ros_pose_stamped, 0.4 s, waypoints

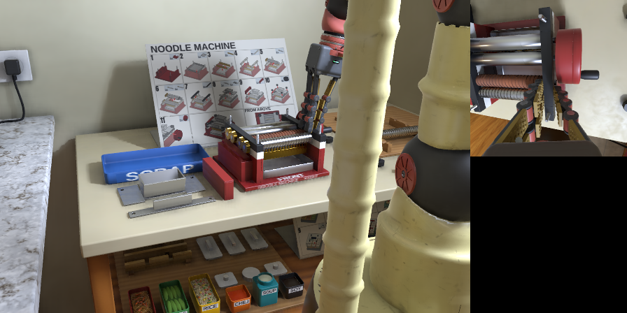R 506 -59 115, -3 23 -97, 8 -97 -23, 16. Camera -359 430 432, 87 -30 -38, -32 -95 0
pose: {position: {x: 0.5060, y: -0.0588, z: 0.1147}, orientation: {x: -0.992, y: -0.042, z: 0.008, w: 0.117}}
gripper: {position: 0.0160}

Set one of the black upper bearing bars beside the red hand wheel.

pose: {position: {x: 0.5021, y: -0.0710, z: 0.1926}, orientation: {x: -0.992, y: -0.041, z: 0.008, w: 0.116}}
gripper: {position: 0.0101}
